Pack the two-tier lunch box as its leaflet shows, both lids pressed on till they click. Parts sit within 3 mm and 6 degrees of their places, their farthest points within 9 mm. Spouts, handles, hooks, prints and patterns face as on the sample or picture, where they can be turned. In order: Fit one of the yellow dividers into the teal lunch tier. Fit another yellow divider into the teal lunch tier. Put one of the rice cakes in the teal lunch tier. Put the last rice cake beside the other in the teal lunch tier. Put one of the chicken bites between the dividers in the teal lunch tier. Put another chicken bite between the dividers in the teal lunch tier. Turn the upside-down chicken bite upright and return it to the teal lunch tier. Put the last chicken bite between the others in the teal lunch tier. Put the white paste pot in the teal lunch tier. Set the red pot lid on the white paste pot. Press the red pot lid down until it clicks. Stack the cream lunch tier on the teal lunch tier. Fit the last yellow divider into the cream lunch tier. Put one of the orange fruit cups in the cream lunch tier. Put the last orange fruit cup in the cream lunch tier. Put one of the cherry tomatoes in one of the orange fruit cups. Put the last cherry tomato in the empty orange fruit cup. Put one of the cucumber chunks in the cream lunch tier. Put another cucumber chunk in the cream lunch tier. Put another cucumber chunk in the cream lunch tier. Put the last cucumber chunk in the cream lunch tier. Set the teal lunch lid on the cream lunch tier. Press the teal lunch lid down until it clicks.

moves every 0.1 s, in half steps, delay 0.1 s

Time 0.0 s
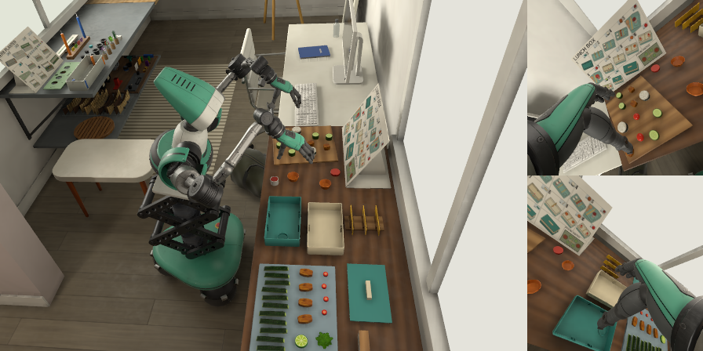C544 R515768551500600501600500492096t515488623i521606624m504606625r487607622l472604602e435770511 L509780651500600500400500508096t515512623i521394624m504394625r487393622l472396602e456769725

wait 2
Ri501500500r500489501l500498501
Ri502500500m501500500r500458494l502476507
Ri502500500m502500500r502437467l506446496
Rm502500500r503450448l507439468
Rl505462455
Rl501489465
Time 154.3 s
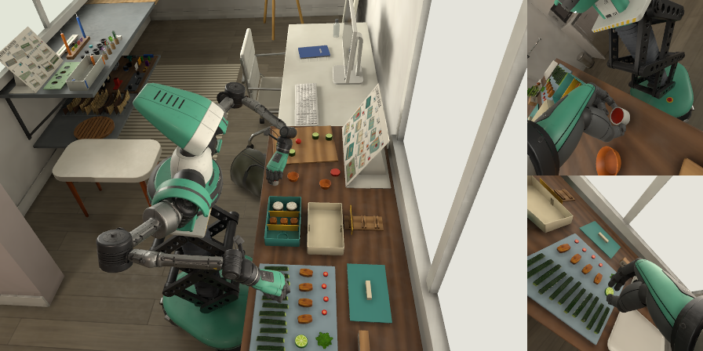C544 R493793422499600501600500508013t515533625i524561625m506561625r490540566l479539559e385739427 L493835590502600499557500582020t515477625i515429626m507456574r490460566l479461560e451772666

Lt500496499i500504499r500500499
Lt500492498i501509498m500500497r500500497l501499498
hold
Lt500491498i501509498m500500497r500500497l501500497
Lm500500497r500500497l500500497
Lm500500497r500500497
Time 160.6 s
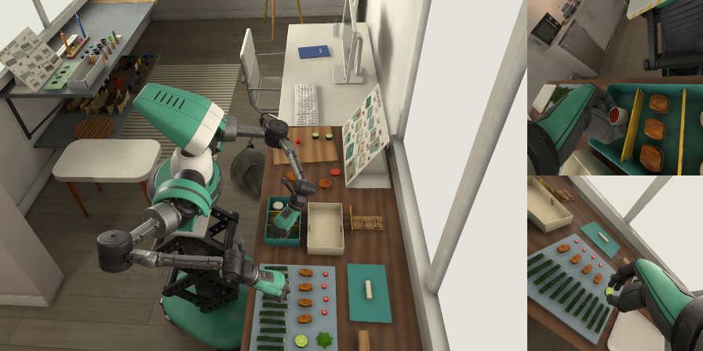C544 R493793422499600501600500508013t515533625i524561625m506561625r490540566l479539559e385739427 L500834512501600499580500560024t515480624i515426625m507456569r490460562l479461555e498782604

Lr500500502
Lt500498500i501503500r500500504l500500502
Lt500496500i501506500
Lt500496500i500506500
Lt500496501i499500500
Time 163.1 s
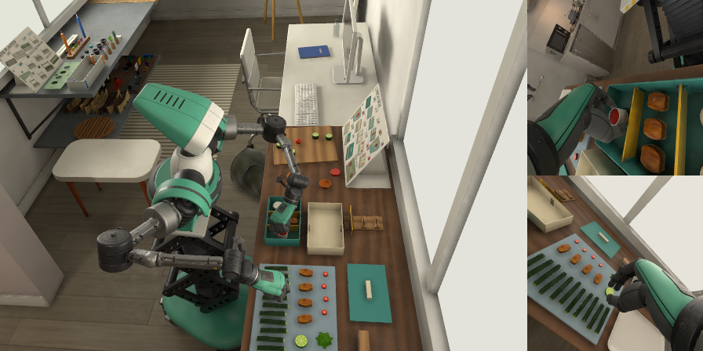C544 R493793422499600501600500508013t515533625i524561625m506561625r490540566l479539559e385739427 L499833512512597479580503560019t515477624i515431625m507455562r490457556l478458551e495784615

L499498502498514499500
L500496504497528501500
L501498503497532501500
L501500503497528501500
L499500502498516499500
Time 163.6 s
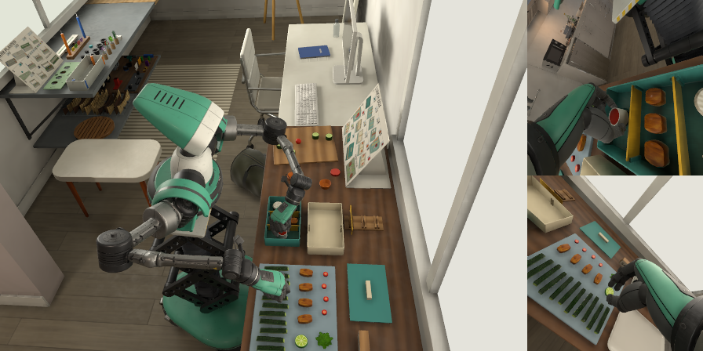C544 R493793422499600501600500508013t515533625i524561625m506561625r490540566l479539559e385739427 L499833512508597476589504545019t515477624i515431625m507455562r490457556l478458551e496786611

L499498502
hold
L500498500500500500500
L500500500e503492499
hold
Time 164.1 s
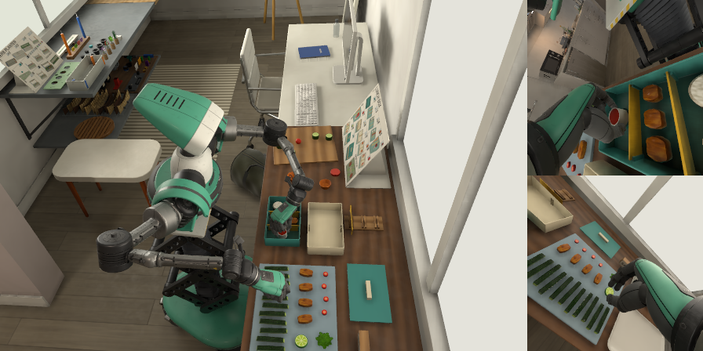C544 R493793422499600501600500508013t515533625i524561625m506561625r490540566l479539559e385739427 L499833512507597475591504540019t515477624i515431625m507455562r490457556l478458551e496785611

L502502501
L500506500
L500508500
L500508500
L500508500
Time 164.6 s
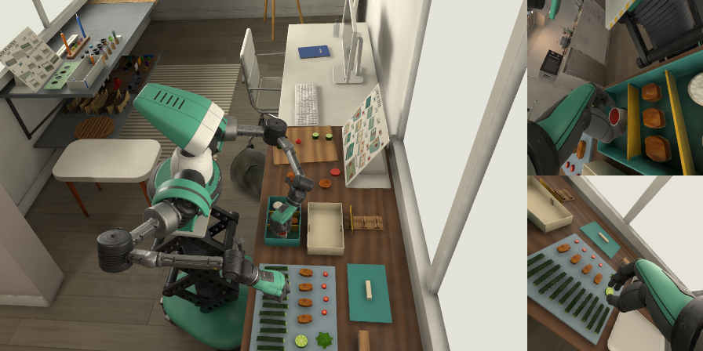C544 R493793422499600501600500508013t515533625i524561625m506561625r490540566l479539559e385739427 L499834512507597475591504540019t515477624i515431625m507455562r490457556l478458551e496785611

hold
hold
L501502503
hold
hold
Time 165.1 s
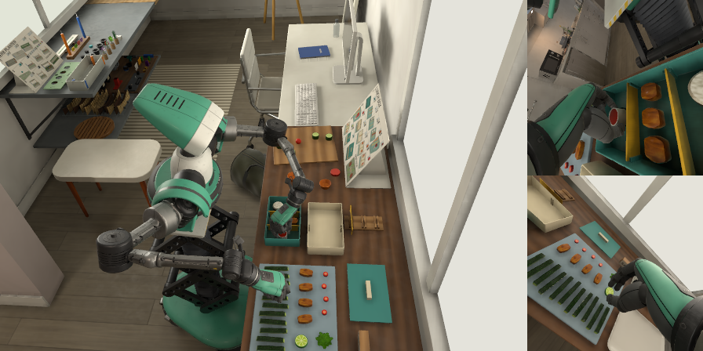C544 R493793422499600501600500508013t515533625i524561625m506561625r490540566l479539559e385739427 L499835512507597475591504540019t515477624i514431625m507455562r490457556l478458551e496786610

L500502500
L501502498
hold
L500502500
hold
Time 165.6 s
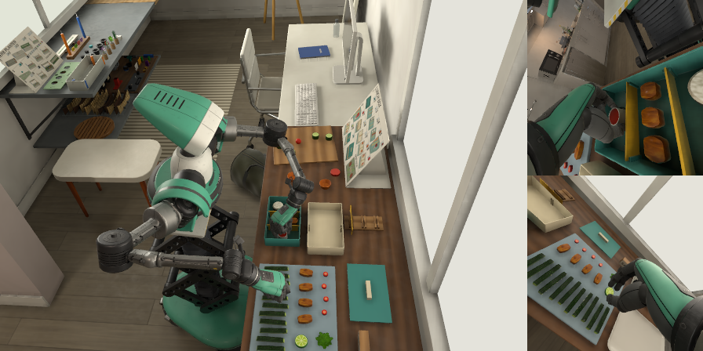C544 R493793422499600501600500508013t515533625i524561625m506561625r490540566l479539559e385739427 L499835512507597475591504540019t515477624i515431625m507455562r490457556l478458551e496786610

L500502500t500493499
hold
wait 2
Lt500496499i501504499
Lt500499500i500499500
Lt500501500
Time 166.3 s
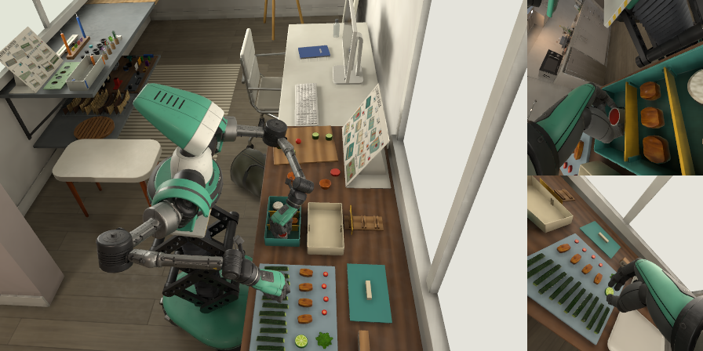C544 R493793422499600501600500508013t515533625i524561625m506561625r490540566l479539559e385739427 L499835512507597475591504540020t515478624i515431625m507455562r490457556l478458551e496786610

Lt500502500i500498500
Lt500502500i500498500
Lt500502500i500498500
Lt500501500i500497500m500501503r500501502l500501501
Lm500501506r500503504l501503503
Lr500501505l500501504
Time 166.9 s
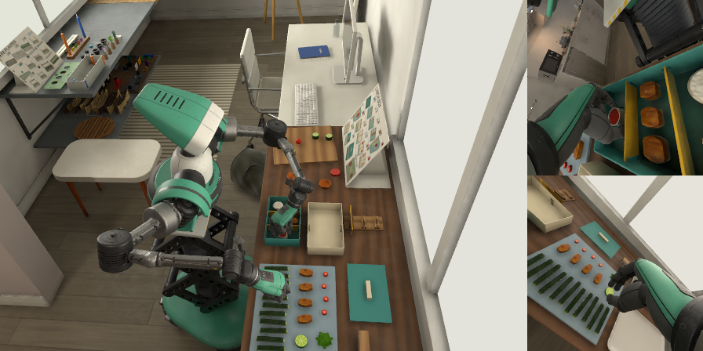C544 R493793422499600501600500508013t515533625i524561625m506561625r490540566l479539559e385739427 L499836512507597475591504540024t515480624i515427625m507456564r490458557l478459551e496786610

Lm499500506r500501503l500501503
Lm499500506r500500502l501501505
Lr500500502
Lr500500502l501500504
L499494502m500500501r500500502l500500502
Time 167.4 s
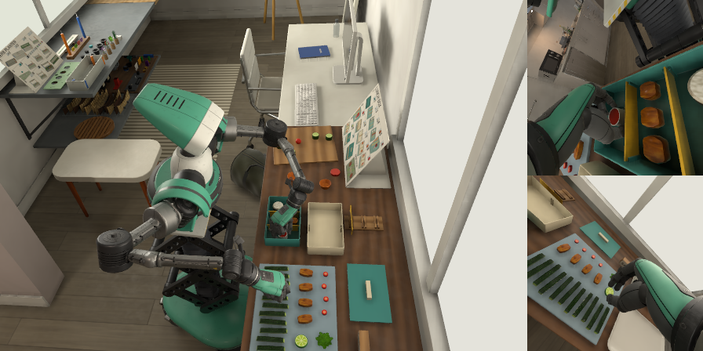C544 R493793422499600501600500508013t515533625i524561625m506561625r490540566l479539559e385739427 L499836512507597475591504540025t515481624i515425625m506456573r490459563l479461558e496786610

L498482503m500500501r500500502
L500464504r500500502
L500448504r500500502
L510442518502494501500t500506500i500494500
L529446544503482502500t500508500i500492500r500501501e497468543
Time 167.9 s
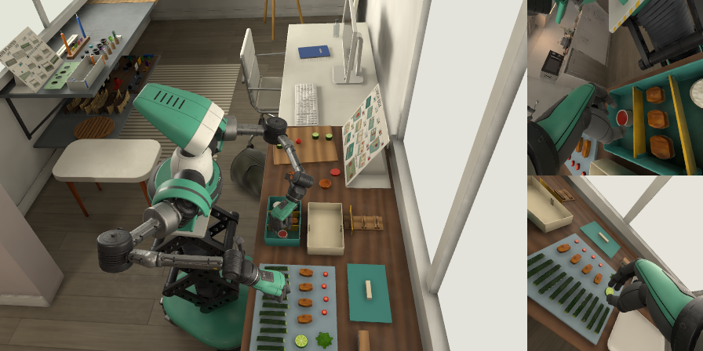C544 R493793422499600501600500508013t515533625i524561625m506561625r490540566l479539559e385739427 L499827513507597475591504541025t515481624i515425625m506456574r490459565l479461559e496784611

L549462569505472503500
L561480586505466503500
L564496593507462504500
L567498592507462504500e472486570
L567498592507462504500
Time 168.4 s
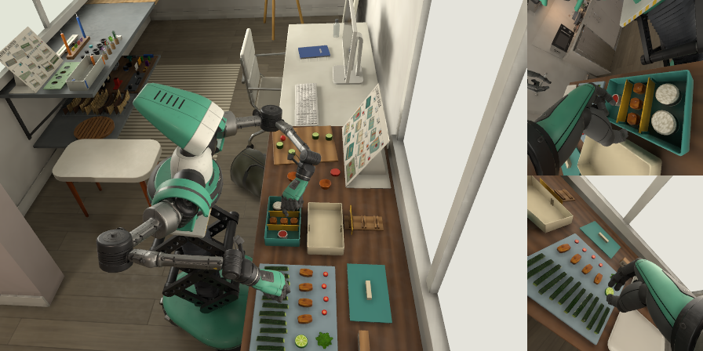C544 R493793422499600501600500508013t515533625i524561625m506561625r490540566l479539559e385739427 L515821536511598483574504567037t515488624i515418625m506456574r490460566l479461559e491778630

L567498592507462504500
L566498594506462506500
L566498594506462506500
L569498593505462508500e476488534
L569498593505462508500e480486528
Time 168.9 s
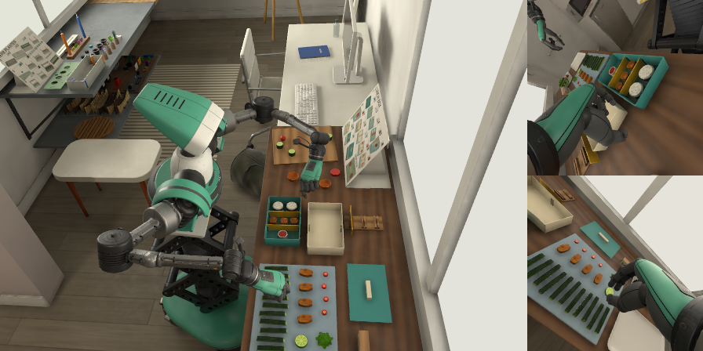C544 R493793422500600501600500508013t515533625i524561625m506561625r490540566l479539559e385739427 L533821560509599491547503588037t515488624i515418625m506456574r490460566l479461559e483776643

L569496593505462508500e480488525
L567498592504462505500e485492519
L567498592503462507500
L568498595503462507500
L569498593503462507500
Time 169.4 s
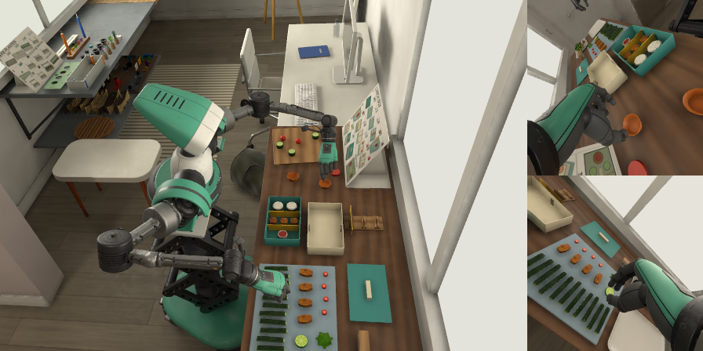C544 R493793422499600501600500508013t515533625i524561625m506561625r490540566l479539559e385739427 L550820585505600496514503599037t515488624i515418625m506456574r490460566l479461559e480774647

L567500592503462507500
L555514575501470506500
L534534547501482503500
L517538522502492501500e502506494
L506522506
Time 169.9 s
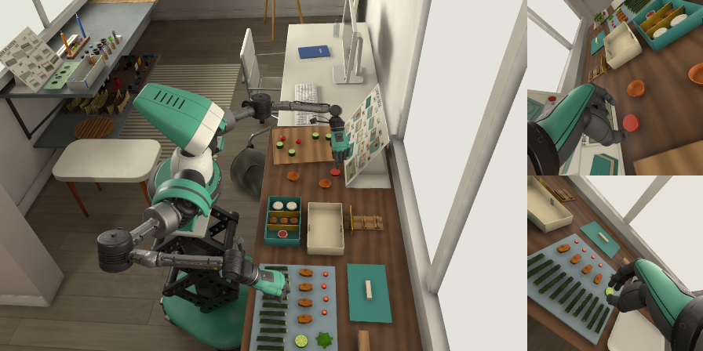C544 R493793422499600501600500508013t515533625i524561625m506561625r490540566l479539559e385739427 L562826602500600498491502600037t515488624i515418625m506456574r490460566l479461559e482775645

L500504500
hold
hold
hold
L501518498501500498500
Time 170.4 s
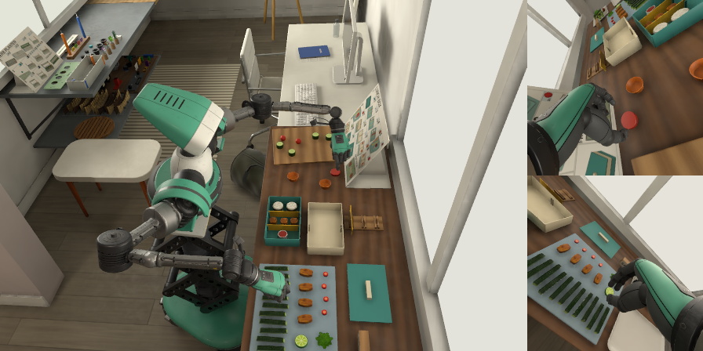C544 R493793422499600501600500508013t515533625i524561625m506561625r490540566l479539559e385739427 L562826602501600498491502600037t515488624i515418625m506456574r490460566l479461559e482775645

L499536497503500499500
L498546499503500499500
L500542500
L500536500
L500526500
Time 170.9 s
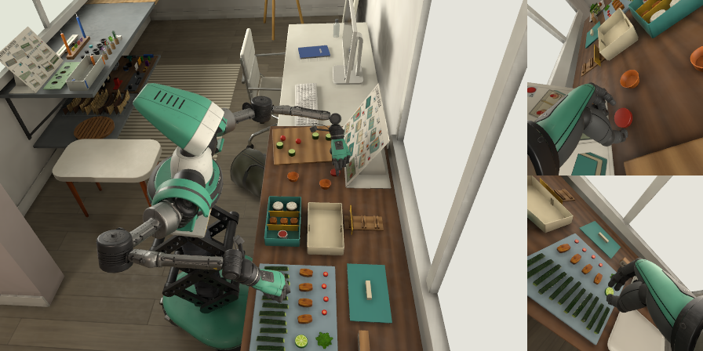C544 R493793422499600501600500508013t515533625i524561625m506561625r490540566l479539559e385739427 L562836601501600500491501600037t515488624i515418625m506456574r490460566l479461559e482779644

L499514502
hold
hold
Lt500496500i500503500
Lt500494500i500505500
Li500505500
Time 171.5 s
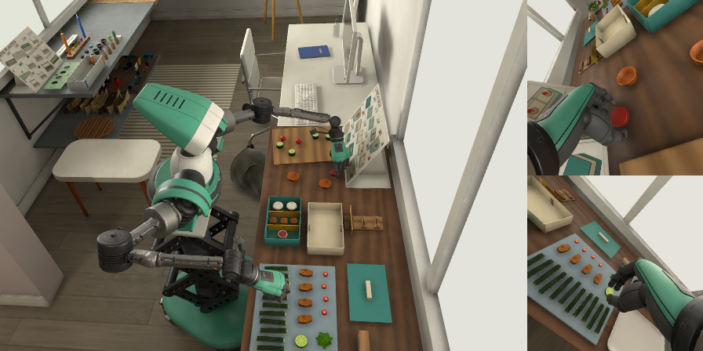C544 R493793422499600501600500508013t515533625i524561625m506561625r490540566l479539559e385739427 L562838602501600500491501600032t515485624i515420625m506456574r490460566l479461559e482780644

Lt500496500i500505500
Lt500497500i500505500
Lt500497500i500505500
Lt500497500i500505500
Lt500499500i500501500
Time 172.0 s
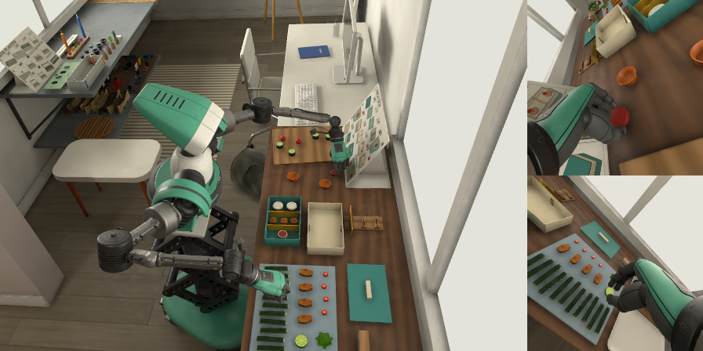C544 R493793422499600501600500508013t515533625i524561625m506561625r490540566l479539559e385739427 L562838602501600500491501600026t515481624i515426625m506456574r490460566l479461559e482780644

Lt500495499i501505499m500500499r500500499l500500499
Lt500491498i501509498m500500497r500500497l501500497
hold
Lt501490499i501510499m500500497r500500497l501499497
Lm500500497r500500497l501499497
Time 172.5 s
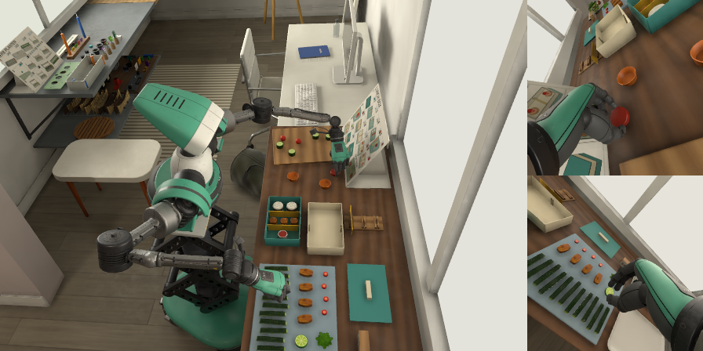C544 R493793422499600501600500508013t515533625i524561625m506561625r490540566l479539559e385739427 L562838602501600500491501600024t515480624i515427625m506456571r490460563l479461556e482780644

Lm500500497r500500497
Lm500500497r500500497l500500498
L500494500
L499470497500498500500m500500497r500499497l500500498
L494440491500496500500
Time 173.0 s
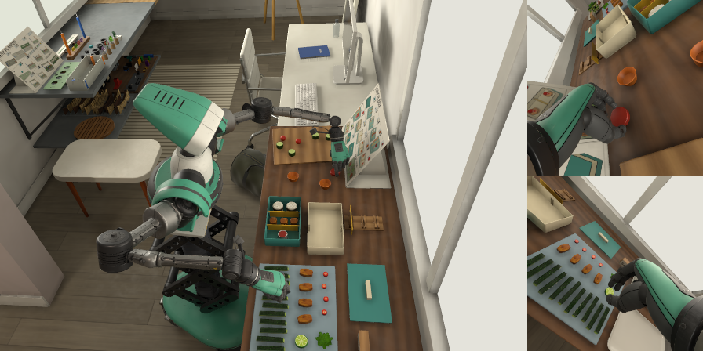C544 R493793422499600501600501508013t515533625i524561625m506561625r490540566l479539559e385739427 L562836601502600500491500600023t515480624i515427626m506456566r491460559l479460553e482779644

L479422470500492500500i501509498m500500497l500499498e483466527
L460424447500486500500e476462534
L447448424499480502500m500499498r499499499e469476535
L438474411499476502500
L433492403499474502500t500490498i501510498r499499499l500499500
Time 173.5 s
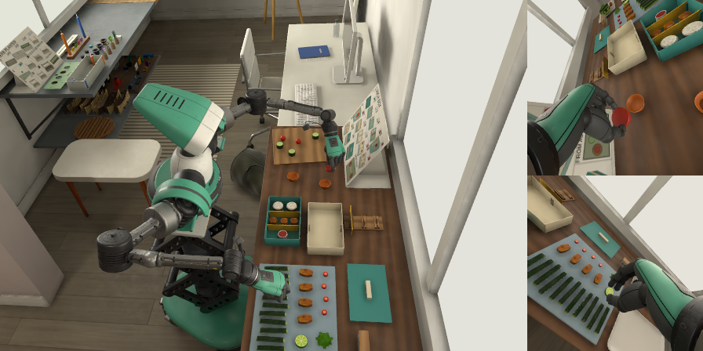C544 R493793422499600501600500508013t515533625i524561625m506561625r490540566l479539559e385739427 L552821587502600500477500597013t516473623i516435624m506455563r490459557l478459551e475772652

L433496403499472502500t500494499i500506499r500498499
L433496403499472502500t499504502i499495502m500501511r500501510l501502508
L449496427500480500500t499502502i499498502
L475498465t499500501i499499501m500500509
L497500493497498501500t500495500i500504500l500500502
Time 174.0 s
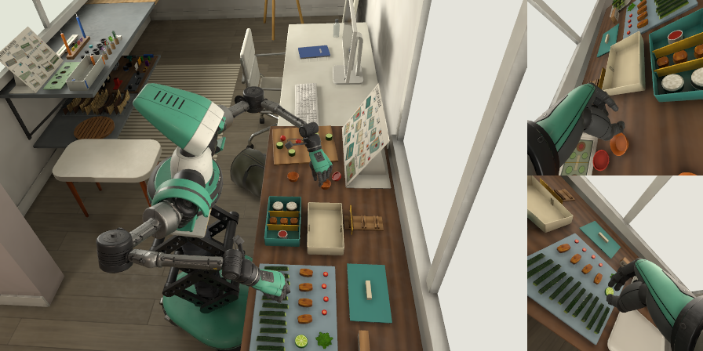C544 R493793422499600501600500508013t515533625i524561625m506561625r490540566l479539559e385739427 L538820567502600501459500591011t515472624i515435625m506456573r490460566l479461559e474771653

Lt500494500i500504500m500500501
L501500503i500504500
Lt500496500i500504500
Lt500496500i501504500
Lt500496500i501504500
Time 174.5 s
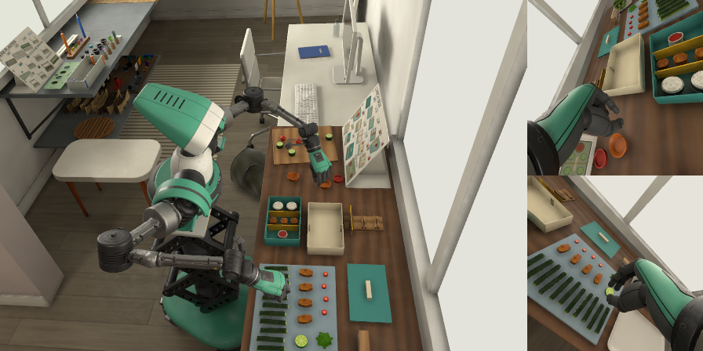C544 R493793422499600501600500508013t515533625i524561625m506561625r490540566l479539559e385739427 L538820567501600499459501591002t515465624i516441625m506456574r490459566l479461559e474771653

Lt500496500i501505500
Lt500496500i500504500
Lt500495500i500505500
L504500505503500495500t500506500i499494500
L514500516509500482500t500513500i499488500
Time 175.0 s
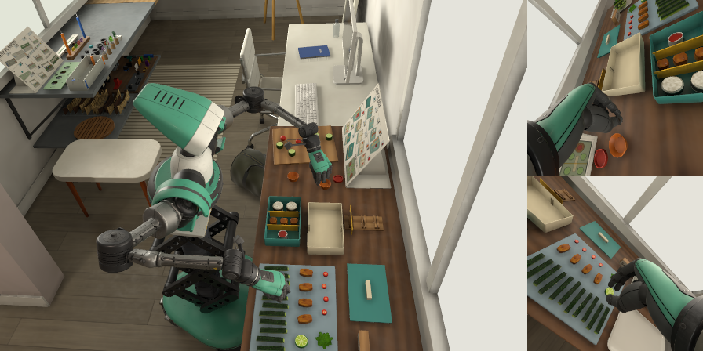C544 R493793422499600501600500508013t515533625i524561625m506561625r490540566l479539559e385739427 L538820567502600499459501591000t515460625i516446626m506456574r490459566l479461559e474772653

L522500526514500471500t500518500i499483500
L525502532515500465500t500518500i499482500
L526504533516500463500t500518500i500482500
L528508534516500463500
L529514533516500463500
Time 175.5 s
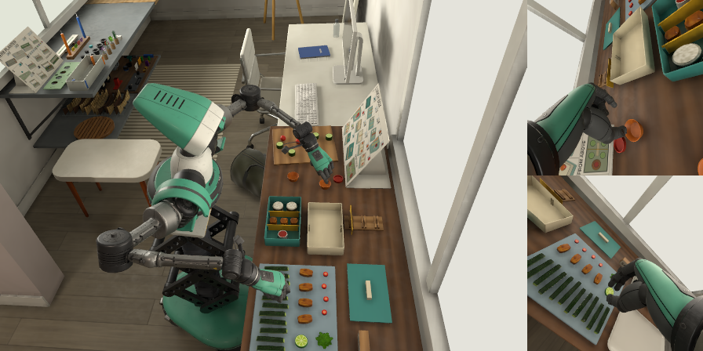C544 R493793422499600501600500508013t515533625i524561625m506561625r490540566l479539559e385739427 L546821576532594513459501591034t515487625i515419626m506456574r490459566l479461559e469771657

L527522532515500465500
L526528533517500466500
L528532534518500464500
L530534535516500463500
L529534533515500465500
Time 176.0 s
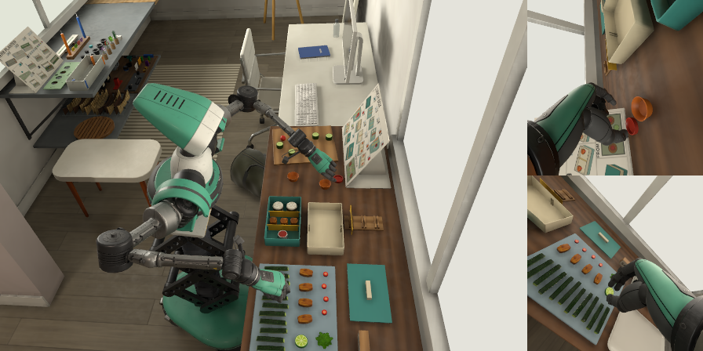C544 R493793422499600501600500508013t515533625i524561625m506561625r490540566l479539559e385739427 L554827584557579525460500591037t515489625i516418626m506456574r490459566l479461559e466774659

L522528526513502473500
L510514514508502484500
L504502505
hold
hold
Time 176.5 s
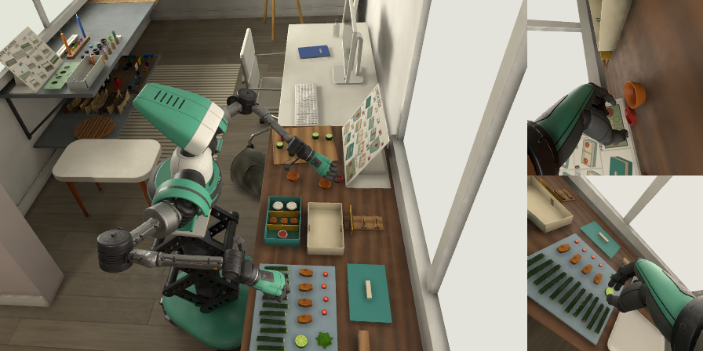C544 R493793422499600501600500508013t515533625i524561625m506561625r490540566l479539559e385739427 L558831588569566529460500592037t515489625i516418626m506456574r490459566l479461559e463777660

hold
L508512503
L516526505
L517530506
L514524504
L508520503
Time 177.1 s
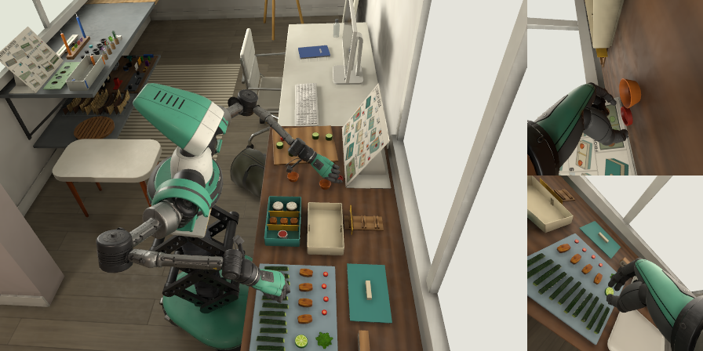C544 R493793422499600501600500508013t515533625i524561625m506561625r490540566l479539559e385739427 L561835589569566529460500592037t515489625i516418626m506456574r490459566l479461559e465779659

L503518502
L503510502
L502504501
hold
Lt500496500i500502500
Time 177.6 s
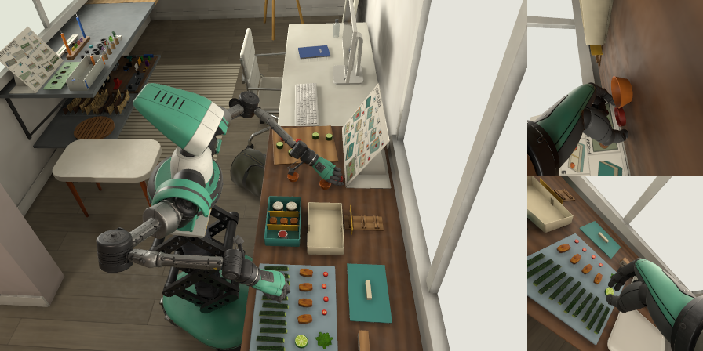C544 R493793422499600501600500508013t515533625i524561625m506561625r490540566l479539559e385739427 L562839590569566529460500592037t515489625i516418626m506456574r490459566l479461559e466781658

Lt500493500i500504500
hold
Lt500495500i500505500
Lt500496500i500505500
Lt500496500i500506500
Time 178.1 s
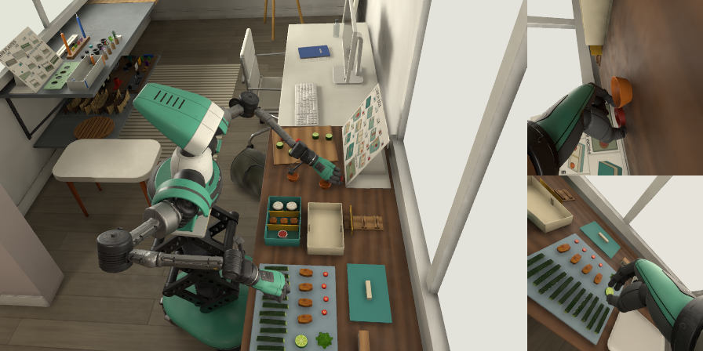C544 R493793422499600501600500508013t515533625i524561625m506561625r490540566l479539559e385739427 L562839590569566529460500592027t515482625i516423626m506456574r490459566l479461559e466781658

Lt500496500i500506500
Lt500498499i500503499
Lt500494499i500506499m500500499r500500498l500500499
Lt501489498i501510498m500500497r500500497l501500497
Lt501488498i501511498
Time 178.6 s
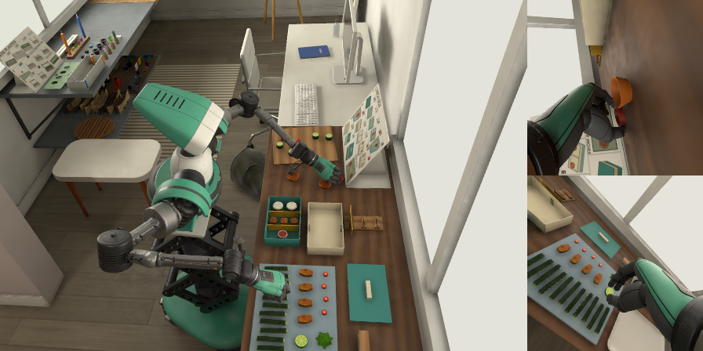C544 R493793422499600501600500508013t515533625i524561625m506561625r490540566l479539559e385739427 L562839590569566530460500592024t515480625i515426625m506456574r490459565l479461559e466781658

Lt501487498i501512498m500500497r500500497l501499497
Lm500500497r500500497
Lm500500497l500500498
Lm500500497r500500497l500500498
L500496500501500503500
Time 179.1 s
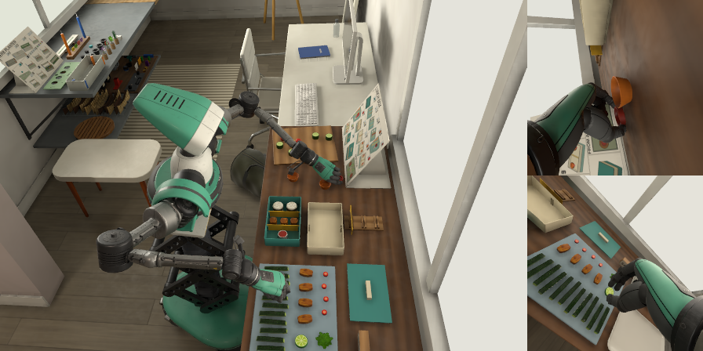C544 R493793422499600501600500508013t515533625i524561625m506561625r490540566l479539559e385739427 L562839590569566530460500592023t515479625i515427625m506456568r490460561l479460555e466781658

L495478504496498510500m500500497r500499497l500499498
L491460506491496518500
L490462508488492526500t500488498m500500497r500499498l500499498e501462506
L492476509485490531500
L495486511483486534500
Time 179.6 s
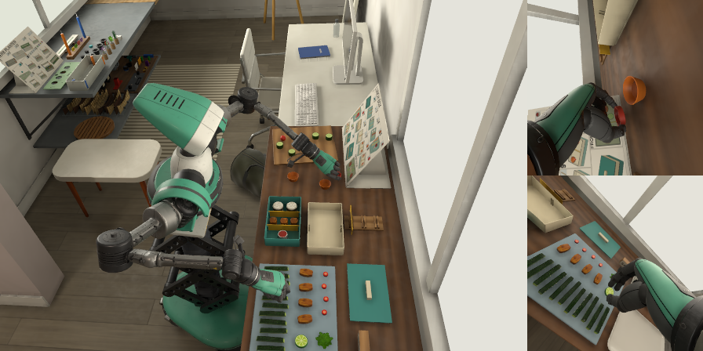C544 R493793422500600501600500508013t515533625i524561625m506561625r490540566l479539559e385739427 L560832591555579527456500590023t515479625i515427625m506456564r490459557l478459552e466774659

L494494513480484535500m500499499r500499499l500499499
L495494511480484532500
L494494513480486532500
L493494512480486532500
L494492513478486531500
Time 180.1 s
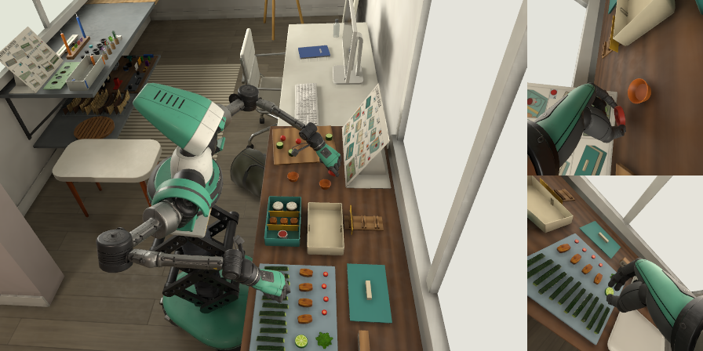C544 R493793422499600501600500508013t515533625i524561625m506561625r490540566l479539559e385739427 L557831594526595517444500583023t515479625i515427625m506455563r490458556l478458551e467772658

L494494513478484531500
L494496513476484530500
L494496513477486528500
L495498516476486527500
L495496516476484527500
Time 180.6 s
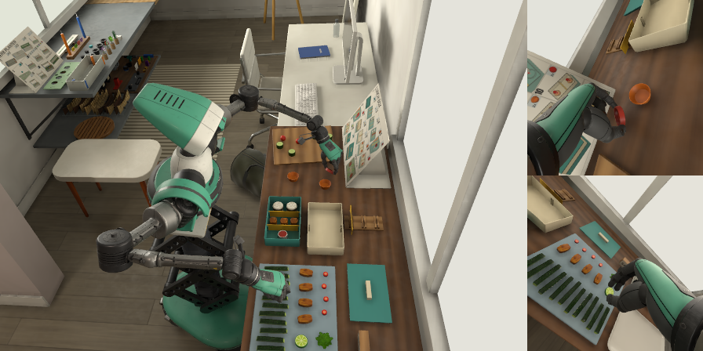C544 R493793422499600501600500508013t515533625i524561625m506561625r490540566l479539559e385739427 L555831597501600500434501575023t515479625i515427625m506455563r490458556l478458551e468772658

L495498516474484526500
L495496516474486526500
L492500516472486525500
L493498515472486525500
L492502516471486524500
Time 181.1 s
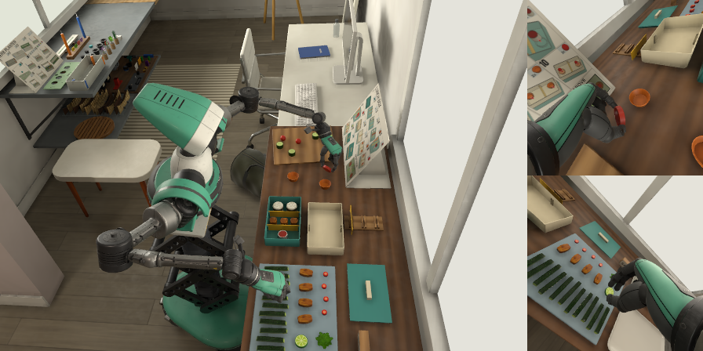C544 R493793422499600501600500508013t515533625i524561625m506561625r490540566l479539559e385739427 L553830600480595475424501565023t515479625i515427625m506455563r490458556l478458551e467774658

L497504512471488524500
L498512511471492524500
L500516507469498523500
L502516504471500520500e520522480
L503510502483500513500e514510485
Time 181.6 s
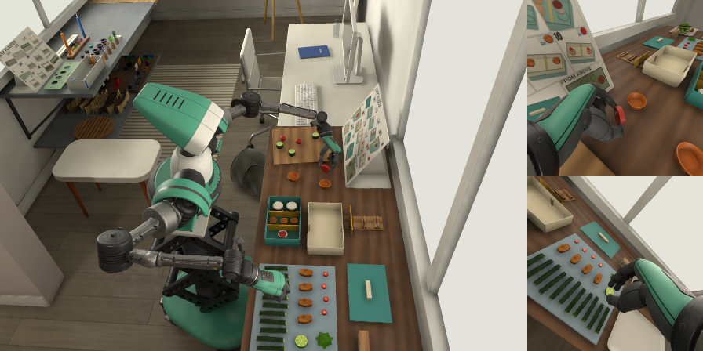C544 R493793422499600501600500508013t515533625i524561625m506561625r490540566l479539559e385739427 L551832602462576448420501560023t515479625i515427625m506455563r490458556l478458551e470780655

hold
hold
hold
L500508500
L500514500
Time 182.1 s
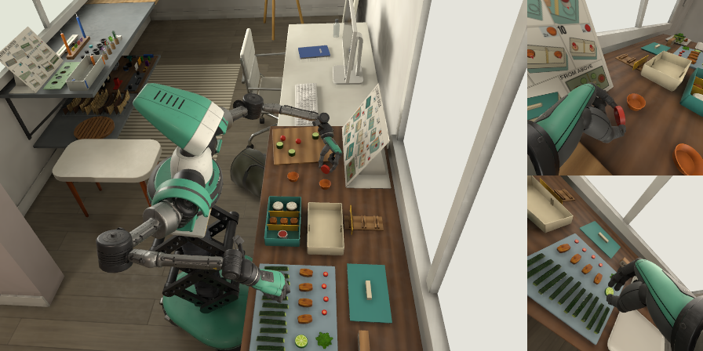C544 R493793422499600501600500508013t515533625i524561625m506561625r490540566l479539559e385739427 L551833602461574446420501560023t515479625i515427625m506455563r490458556l478458551e471781654

L500516500
L500510500
hold
L498502499t501491498i501509498
Lt500497500i500503500
Lt500501500i500499500
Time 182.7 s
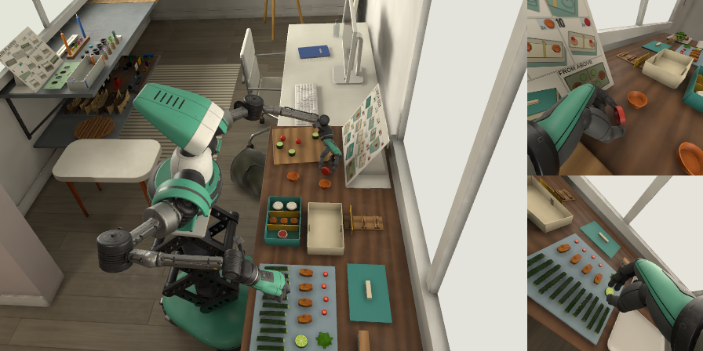C544 R493793422499600501600500508013t515533625i524561625m506561625r490540566l479539559e385739427 L551836601461574446420501560024t515479624i515427625m506455563r490458556l478458551e471782653

Lt500501500i500499500
Lt500502500i500498500
Lt500502500i500498500
Lt500506500i500495500m500500502r500501501l500501501
Lt500506500i500495500m500501506r500501504
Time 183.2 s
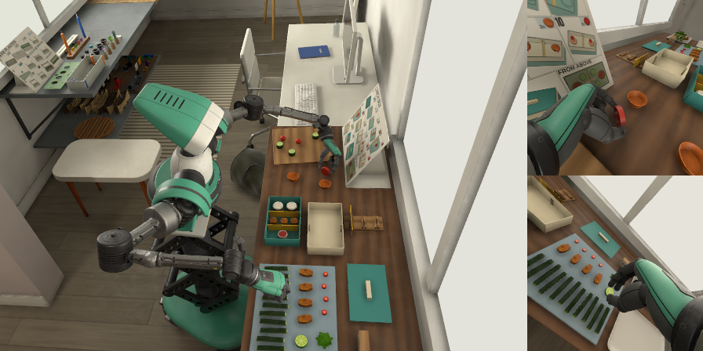C544 R493793422499600501600500508013t515533625i524561625m506561625r490540566l479539559e385739427 L551836601461574446420501560029t515483625i515423626m506455563r490458557l478458551e471782653

Li500496500m500500506l501502505
Lm500500506r500501507l501501504
Lm500500505l501501506
Lm500501504r500501504
Lr500500502l500501503
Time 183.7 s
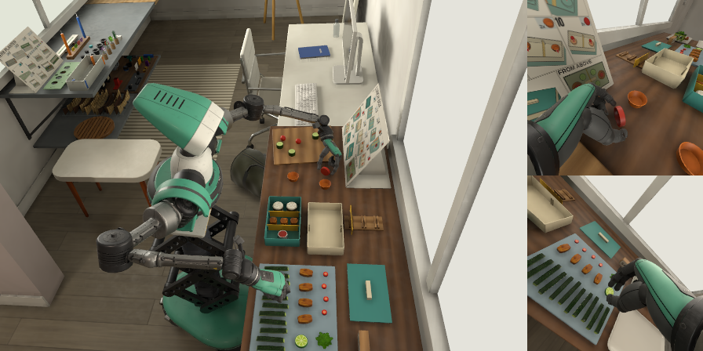C544 R493793422499600501600500508013t515533625i524561625m506561625r490540566l479539559e385739427 L551836601461574446420501560035t515488625i515419626m506456572r490460564l479460557e471782653

Lm500500501
Lm500500501l500500501
L500498500501500498500
L498496499513500491500
L495494497523500482500
L493494496530500479500
L494494494531500477500
